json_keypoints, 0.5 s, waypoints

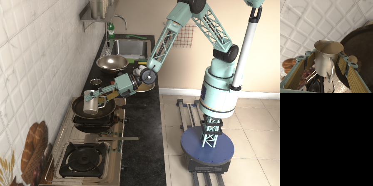R 918 615 274, 90 24 -37, -18 -55 -81, 77. Base. Camera 661 1779 1083, 0 -84 -54, -100 -2 4
{"arm": {"points": [809.9, 586.1, 318.0, 926.4, 642.3, 313.4, 908.8, 588.5, 234.6]}, "base": [0.0, 0.0, 0.000]}

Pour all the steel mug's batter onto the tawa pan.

{"arm": {"points": [814.8, 583.0, 311.9, 933.7, 628.3, 305.8, 911.3, 595.9, 229.8]}, "base": [0.1, 0.0, 0.000]}
